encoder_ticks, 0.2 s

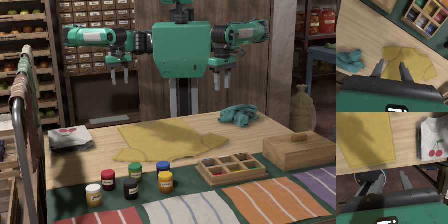R joints 109 51 -98 103 -77 94 -151, 573 -274 1019, -1 -1 -100, 39 -92 0, 45. L joints 105 20 -100 54 104 -95 75, 765 180 1038, 0 1 -100, 66 -75 -1, 45. Torso joints 556. Base. Camera 2325 71 1462, -94 -7 -32, -6 100 -4
3285,2629,936,3220,1170,3123,325,45,3246,2271,911,2659,3228,969,2896,45,556,0,0,2048

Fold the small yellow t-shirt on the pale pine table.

3282,2610,942,3226,1173,3119,339,45,3246,2271,911,2659,3228,970,2896,45,556,7,-7,2039
